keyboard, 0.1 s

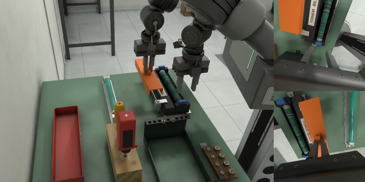R 61 531 846, 0 100 0, -97 0 -23, 11. L 193 527 721, 0 100 0, 97 0 24, 44. Base. Camera 646, 2 60 80, 100 -3 0

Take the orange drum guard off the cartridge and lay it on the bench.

R> x11
